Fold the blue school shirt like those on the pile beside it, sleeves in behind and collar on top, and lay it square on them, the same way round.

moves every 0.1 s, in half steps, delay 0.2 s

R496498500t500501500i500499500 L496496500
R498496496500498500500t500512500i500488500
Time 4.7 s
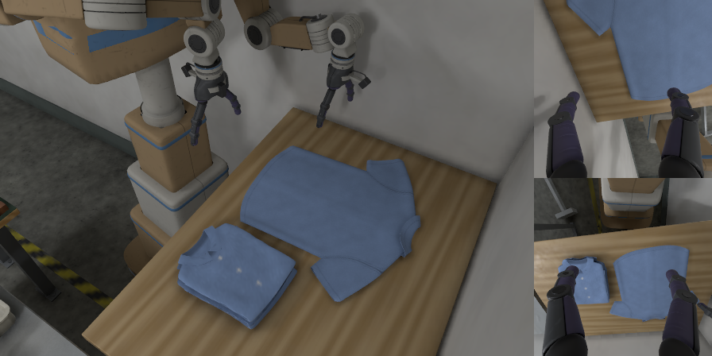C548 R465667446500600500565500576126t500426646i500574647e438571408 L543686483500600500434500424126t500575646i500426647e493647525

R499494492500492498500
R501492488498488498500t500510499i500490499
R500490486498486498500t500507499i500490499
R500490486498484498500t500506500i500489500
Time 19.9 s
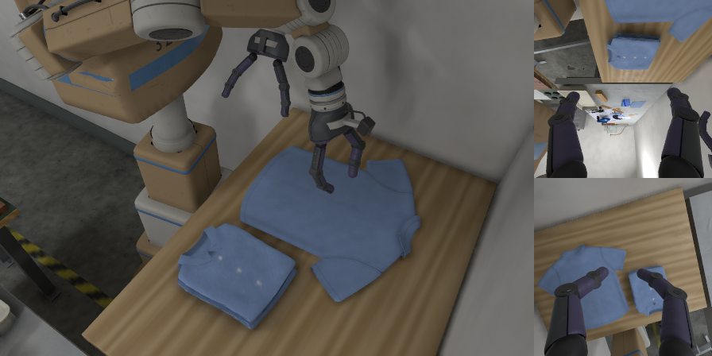C548 R530644378521594474422500437041t500471646i500529646e465564383 L490645436473582449588500453126t500575646i500426647e526572522

R496538500e504548502 L498540502e504554500
R496540502e504548502 L496540502e504556500
R496540502e504548504 L496540500e504554500
R496538502e504548504 L498538500e504554500
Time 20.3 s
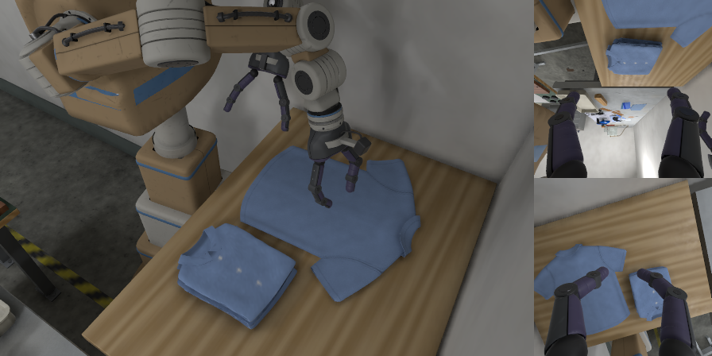C548 R530653378521594474422500437041t500471646i500529646e465572383 L490653436473582449588500453126t500575646i500426647e526581522

R496542502e504552502 L498544502e504558500
R498544500e506552501 L498544502e504558500
R498542500e506550501 L496540500e504554500
R496540500e504548502 L498540500e504552500
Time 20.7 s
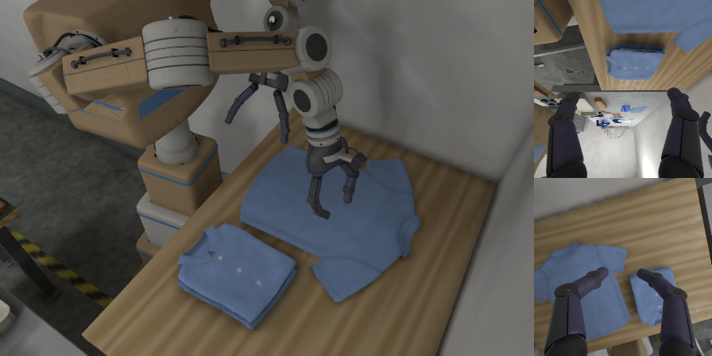C548 R530662378521594474422500437041t500471646i500529646e465581382 L490663436473582449588500453126t500575646i500426647e527592522

R496540500e504548502 L498540502e504554500
R496540502e504548502 L496540502e504554500
R496538502e504548502 L496538502e504552500
R496540502e506550501 L498542500e504556500
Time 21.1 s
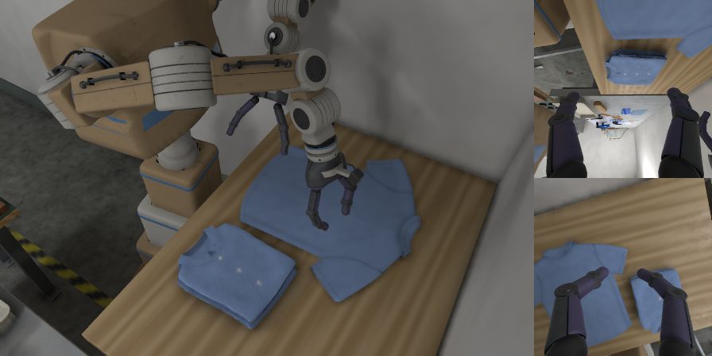C548 R530672378521594474422500437041t500471646i500529646e465591382 L490672436473582449588500453126t500575646i500426647e528603522

R496546500e506554501 L498546500e504560498
R498542500e506552501 L498542500e504556500
R498544500e506552501 L498544502e504558500
R498544502e506552501 L498542502e504558500
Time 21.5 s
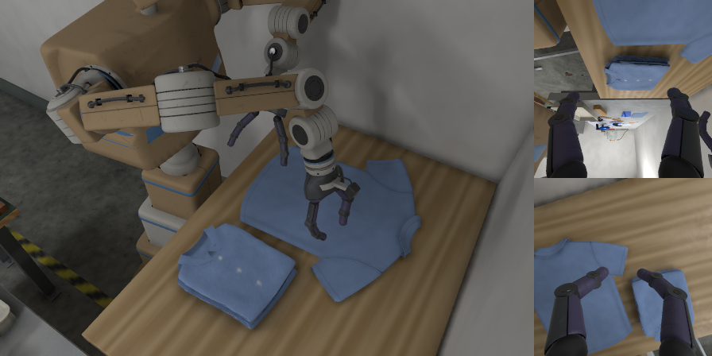C548 R530681378521594474422500437041t500471646i500529646e466600381 L490681436473582449588500453126t500575646i500426647e529615521

R496542502e506552499 L498544502e504558500
R496540502e506550499 L498542500e504556498
R496540500e506548499 L498540500e504556498
R498540500e506550499 L498540500e504556498
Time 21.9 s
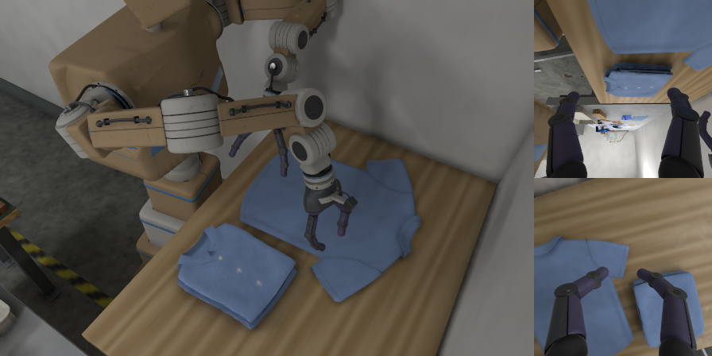C548 R530690378521594474422500437041t500471646i500529646e466611381 L490690436473582449588500453126t500575646i500426647e530626521

R498538500e506550499 L496538502e504558498
R496532500e504546500 L498532502e504554498
R496520500e504534502 L498520500e504540498
R496512502e504524502 L498514500e504530496
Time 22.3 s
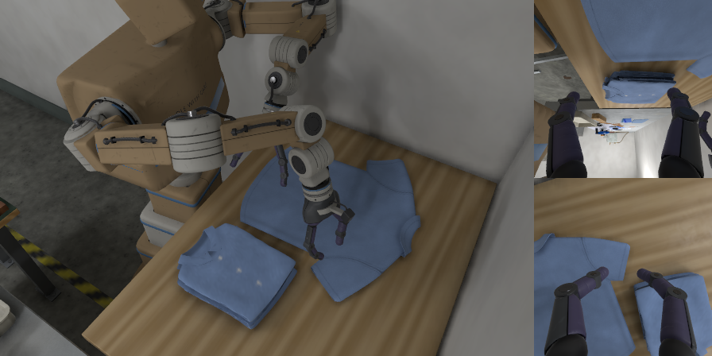C548 R530700378521594474422500437041t500471646i500529646e466620380 L490700436473582449588500453126t500575646i500426647e530638521

Re506514501 Le500520500
hold
hold
hold
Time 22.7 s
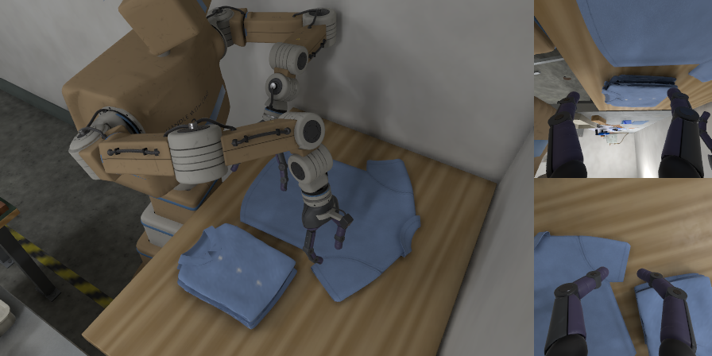C548 R530703378521594474422500437041t500471646i500529646e466625379 L490703436473582449588500453126t500575646i500426647e531644520

hold
R498502502 L496500498t500495500i500506500
R500504500500502500500t500505499i500493499 L494504497502500500500t500488500i500512500
R500506500t500503500i500497500e505500511 L493506495t500488500i500511500
R500508500t500507498i500491498e505498513 L493508495504500498500t500491500i500511500
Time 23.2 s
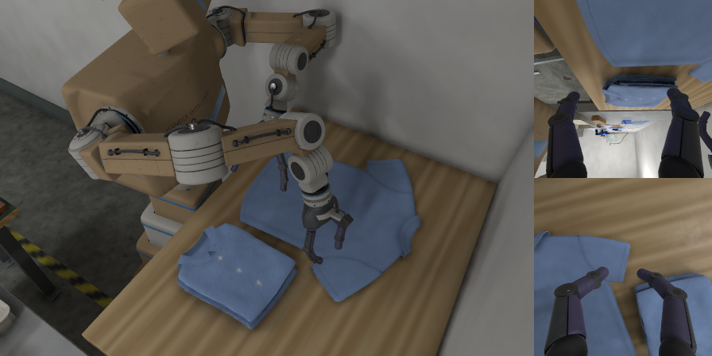C548 R530703378521594474422500437041t500471646i500529646e467626379 L490703435473582449588500453124t500571646i500430647e531645519

R500508502498502498500t500500501i500501501 L493508493t500494500i500511500
R502508500498504498500 L493510493504500498500t500495500i500511500
R502510500t500497501 L493512493504500498500t500494500i500511500
R502512500500502500500 L493512491t500493500i500511500
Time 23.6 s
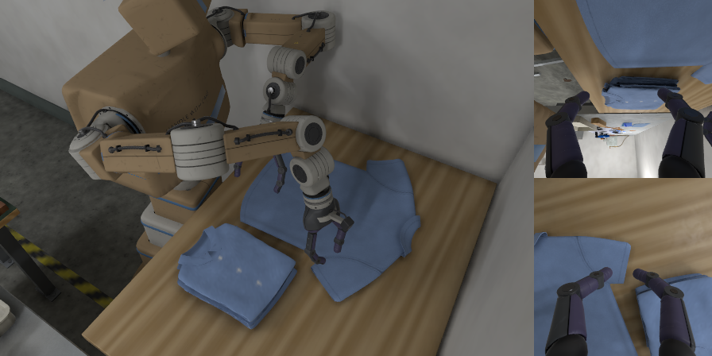C548 R531705378521594473421500438029t500476645i500522645e467625380 L489705434474583451588500453099t500559646i500443647e530645517

R500514500500504498500 L493512489502500498500t500493500i500511500
R500514500 L493512491504500498500t500492500i500511500
R502514500500502500500 L491514491504500498500t500492500i500512500
R502514502498504500500 L491514491504500498500t500492500i500512500
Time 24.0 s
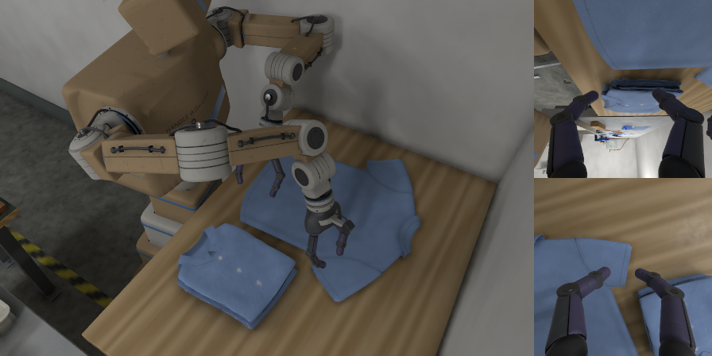C548 R532708377521594472420500440036t500473646i500526647e468627381 L488708432475585453588500453078t500551646i500457647e529646513

R502514502 L491514491504500498500t500492500i500511500
R502514500498502498500 L493514491504500498500t500490500i500506500
R502516500500502498500 L493516491504500498500t500488500i500504500
R502516500500504498500 L493516491504500498500t500495499i500502499
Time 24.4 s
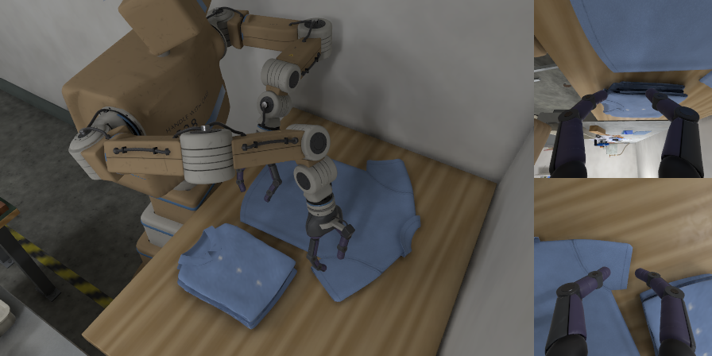C548 R533711377520594471418500442036t500473646i500526647e470630382 L486711430476587456588500453054t500541646i500470647e527646508

R502516500 L493516491t500494498i500511497
R500516502498502500500 L493516491502500498500t500495500i500500499
R500516502498502500500 L493518493504500498500t500495500i500505499
R500516500500504498500 L493518495t500498501i500495502
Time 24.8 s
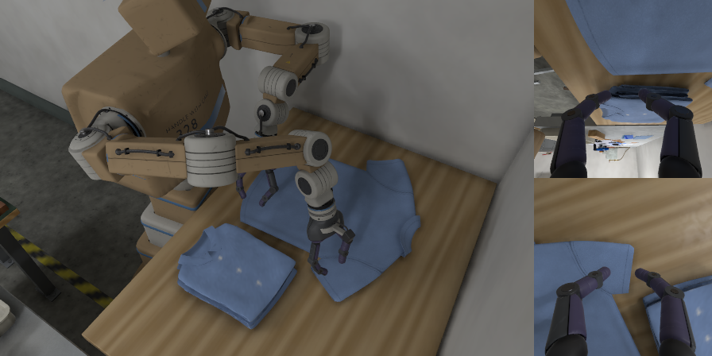C548 R534716377520593470417500444036t500473646i500526647e471633383 L485716427477588458588500453034t500529645i500479645e525648503

R500518500500504498500 L493516495502498498500i500496501
R500516502 L493514493502498498500
R500516502 L495516494502500498500
R500516500498502500500 L496516496502500498500
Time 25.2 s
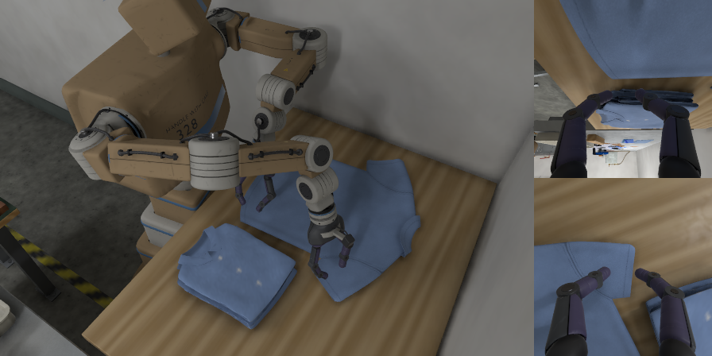C548 R534719377520593469416500446036t500473646i500526647e472635383 L484719426478589460588500453034t500526646i500476646e523649501

R500514500 L496516496
R500514502 L496514496502500500500
R500514502 L496512498
R498512502500502498500 L496512498
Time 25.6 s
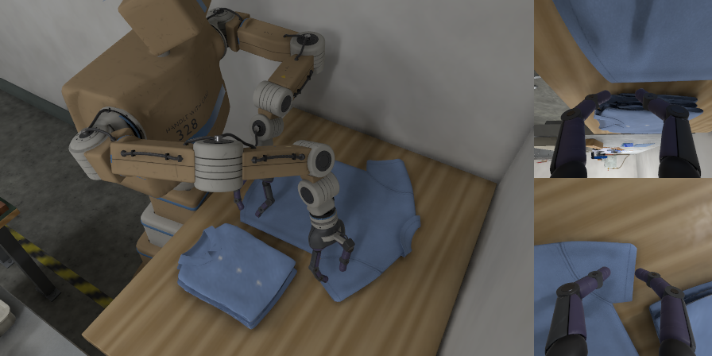C548 R535723376519593468415499447036t500473646i500526647e473638385 L484723424480590461588500453036t500526646i500474646e522651498

R498510502 L498512498
R498512502 L498512500502500498500
R498512500 L498512500
R498510502 L496510500
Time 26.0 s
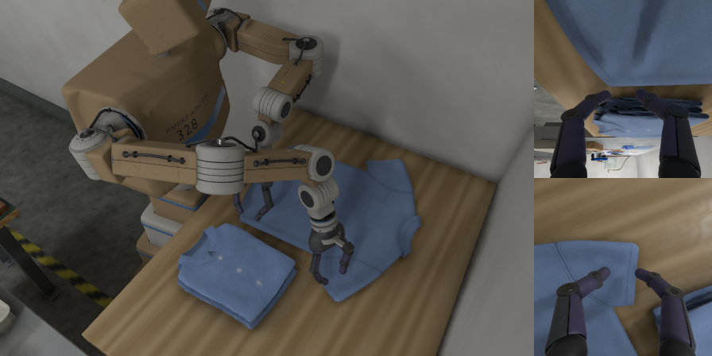C548 R535727376520593468415500448036t500473646i500526647e474641385 L483727423480590462588500453036t500526646i500474646e521653497

R498508502 L496508500
R498506502 L498508502
R498506500 L498506502
R496504500 L498504502
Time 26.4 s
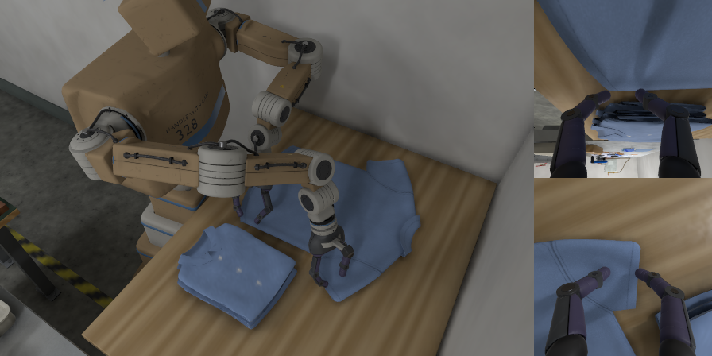C548 R535729376520593468415500448036t500473646i500526647e474642385 L483729423480591463588500453036t500526646i500474646e520655496

hold
R496498502
hold
hold
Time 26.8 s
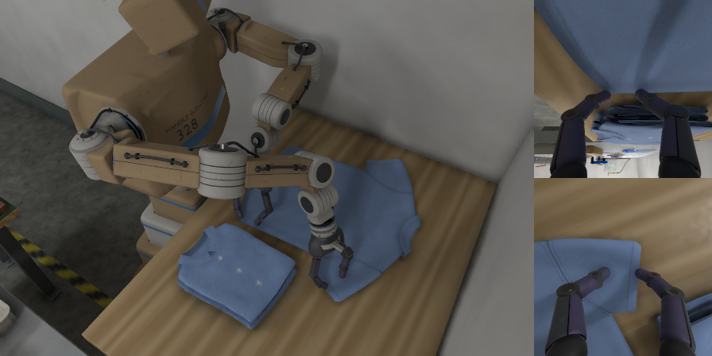C548 R535731376520593468415500448036t500473646i500526647e474643385 L483730423480591463588500453036t500526646i500474646e520655496

hold
R498496502
hold
R498496502
R498496502
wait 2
R498500502 L498502502
R498502502 L498504502
R498504502 L498504500
R496504502 L500504500
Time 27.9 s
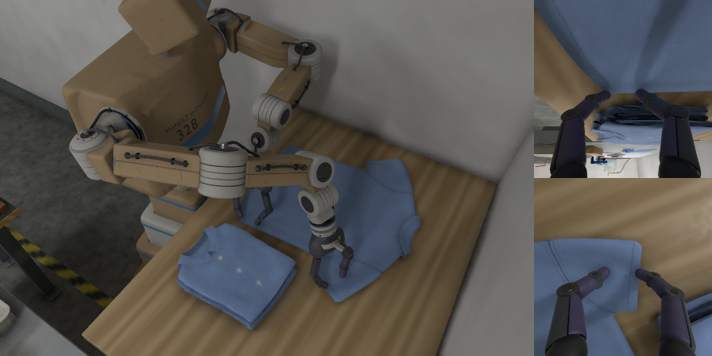C548 R536731377520593468415500448036t500473646i500526647e475643386 L483731423480591463588500453036t500526646i500474646e520655496

L500502502
hold
hold
R500500502t500505500i500495500 Lt500495500i500504501
